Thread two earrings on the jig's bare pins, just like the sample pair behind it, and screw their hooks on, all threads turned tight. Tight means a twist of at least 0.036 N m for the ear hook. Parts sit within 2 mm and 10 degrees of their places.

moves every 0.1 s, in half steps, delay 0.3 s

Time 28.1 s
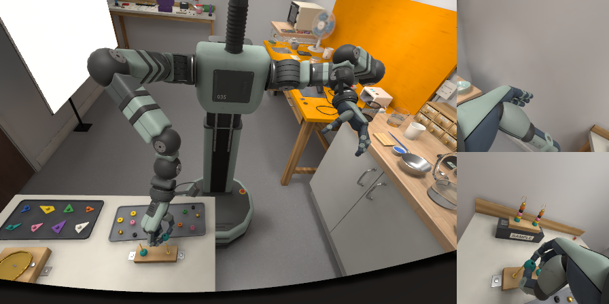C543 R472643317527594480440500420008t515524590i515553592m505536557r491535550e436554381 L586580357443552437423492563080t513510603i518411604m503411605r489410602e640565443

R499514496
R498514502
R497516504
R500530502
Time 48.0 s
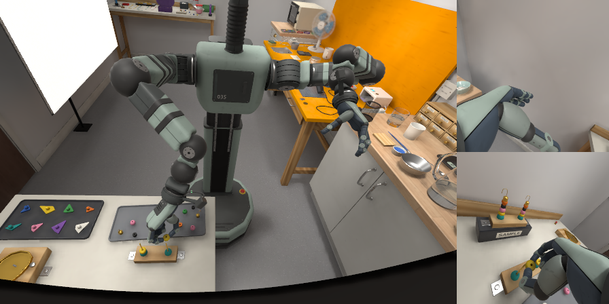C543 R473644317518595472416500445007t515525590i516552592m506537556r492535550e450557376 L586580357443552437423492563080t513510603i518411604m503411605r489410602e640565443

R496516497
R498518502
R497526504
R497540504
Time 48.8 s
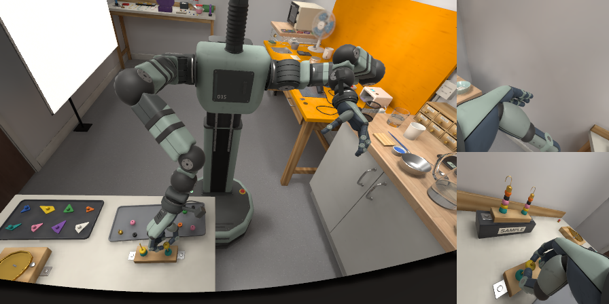C543 R473652314518595473416500445007t515525590i516551592m506537556r492535550e452563374 L586580357443552437423492563080t513510603i518411604m503411605r489410602e640565443

hold
hold
hold
Rt501501500i500498499
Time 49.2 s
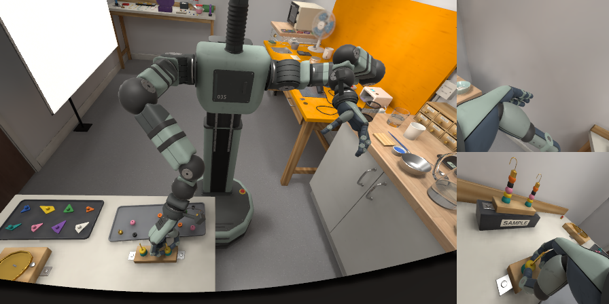C543 R473659314518595473416500445007t515525590i516551592m506537556r492535550e453567373 L586580357443552437423492563080t513510603i518411604m503411605r489410602e640565443

Rt500501500i500499500
Rt500499500i500501500
hold
Rt500499500i500501500
Rt500499500i500501500
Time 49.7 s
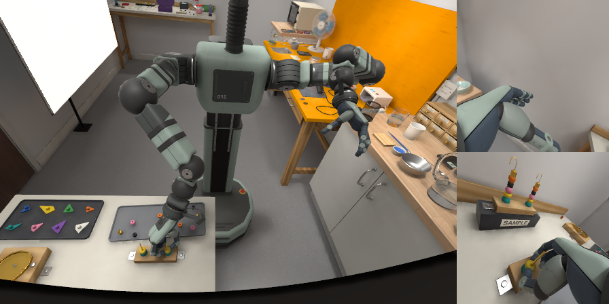C543 R473659314518595472416500445007t515525591i515551592m506537556r492535550e453567373 L586580357443552437423492563080t513510603i518411604m503411605r489410602e640565443

Rt499496500i500503500
Rt499496500i500503500
Rt499497500i499504500m500500501r500500501
Rt500501500m500500503r500499503
Rm500500504r500499504
Rm500500504r500499504
R500496502m500500503r500500503
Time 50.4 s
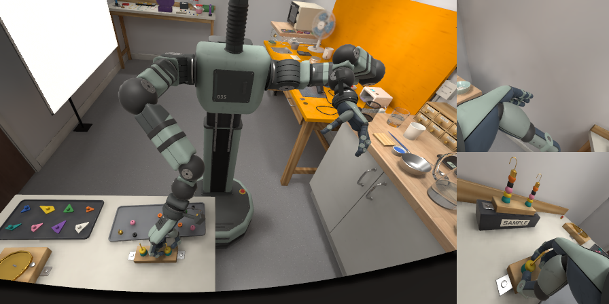C543 R472659314518595472416500445014t514520591i515556592m506537556r492535550e453567373 L586580357443552437423492563080t513510603i518411604m503411605r489410602e640565443

R499478504r500500502
R497456504m500500501
R498438502
R502434509502500500500
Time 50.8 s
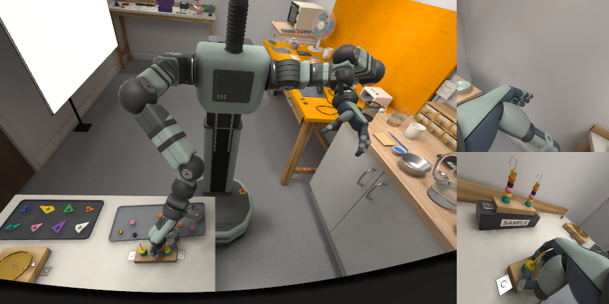C543 R473659314518595472416500445013t514522591i514557592m506537561r492534554e453567373 L586580357443552437423492563080t513510603i518411604m503411605r489410602e640565443

R522452533511502506500
R544476562522506513500e565474501
R559498580529506518500e603474505
R561516582531506519500e618482512
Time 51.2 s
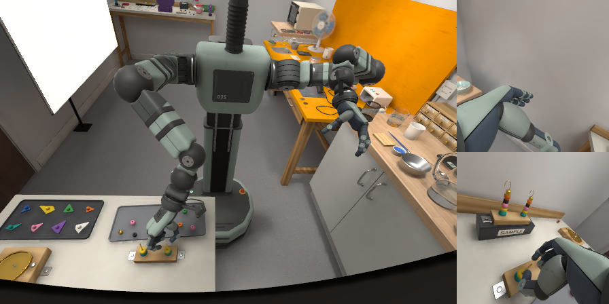C543 R473647315518595473416500445013t514522591i514557592m505537562r492534555e451559375 L586580357443552437423492563080t513510603i518411604m503411605r489410602e640565443

R549548569525506515500e608510510
R529572547516506510500e576546499
R515570528509502504500
R505550513505500503500
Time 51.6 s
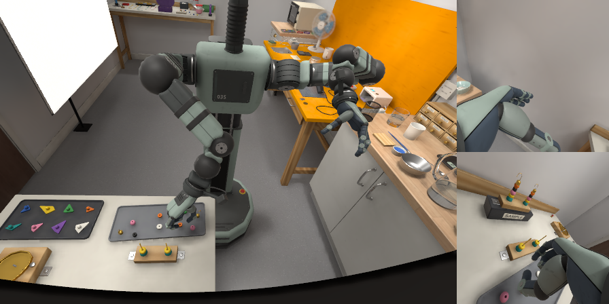C543 R484646331505599491414500449013t514522591i514557592m505537562r492534555e470553377 L586581357443552437423492563080t513510603i518411604m503411605r489410602e640565443

R501526506
R499506504500500500500
hold
hold
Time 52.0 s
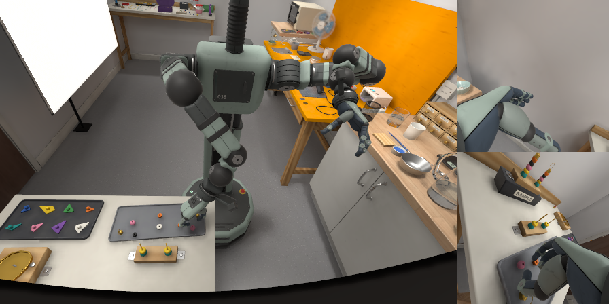C543 R489660338500600500413500451013t514522591i514557592m505537562r492534555e481562377 L586580357443552437423492563080t513510603i518411604m503411605r489410602e640565443

hold
hold
hold
hold
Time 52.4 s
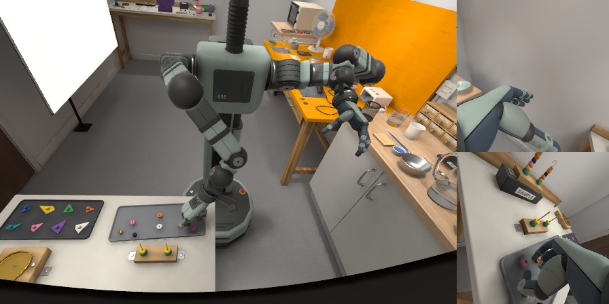C543 R489661338500600500413500451013t514522591i514557592m505537562r492534555e482563377 L586580357443552437423492563080t513510603i518411604m503411605r489410602e640565443

R495514497
R490526490
R491526492
R496520499
